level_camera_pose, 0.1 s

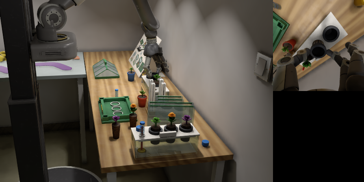R 115 585 1720, 11 99 -7, 62 -1 78, 51, tips 0 -39 176, 30 94 176, 0 36 178, -30 96 176. Base. Camera 734, 1 38 93, 100 -2 0
R529646680511599493562499578051t500500500i500500500m500500500r500500500 B500500500

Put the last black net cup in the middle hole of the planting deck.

R528652680512599492562499578037t500509498m500487497
